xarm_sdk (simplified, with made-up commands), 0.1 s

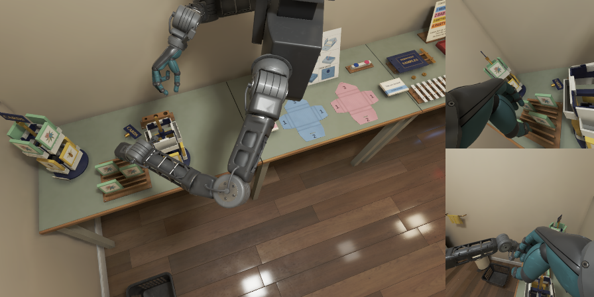R 362 256 616, -28 52 -81, 87 49 1, 19, tips 15 29 124, 23 64 125, 6 64 125, -10 41 66. L 546 401 314, 9 -5 -99, -96 26 -10, 36, tips 15 -22 124, 24 -72 126, 6 -72 125, -10 -40 66. Base. Camera 56 804 1311, 11 -46 -88, -98 -21 -1
right.set_servo_cartesian([361.9, 256.0, 615.9, 179.1, -36.1, 119.6])
right.set_gripper_position(171)
right.move_thumb(15.3, 29.4, 124.3)
right.move_index(23.4, 63.6, 125.1)
right.move_middle(6.4, 63.8, 125.4)
right.move_ring(-9.7, 40.6, 66.0)
left.set_servo_cartesian([545.7, 400.7, 314.1, -174.5, -1.5, -105.4])
left.set_gripper_position(318)
left.move_thumb(15.4, -21.6, 124.1)
left.move_index(24.0, -72.5, 125.6)
left.move_middle(6.1, -72.4, 125.0)
left.move_ring(-10.1, -40.4, 65.8)
base.move(0.0, 0.0, 0.0)

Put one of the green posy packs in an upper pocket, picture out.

right.set_servo_cartesian([361.8, 255.7, 615.5, 179.2, -36.1, 119.5])
right.set_gripper_position(172)
right.move_thumb(15.2, 29.2, 124.3)
right.move_middle(6.3, 63.2, 125.1)
right.move_ring(-9.7, 40.6, 65.9)
left.set_servo_cartesian([574.7, 401.5, 261.3, -175.6, 9.2, -120.5])
left.set_gripper_position(321)
left.move_thumb(15.5, -21.6, 124.2)
left.move_index(24.1, -72.5, 125.6)
left.move_middle(6.0, -72.5, 124.9)
left.move_ring(-10.1, -40.4, 65.9)
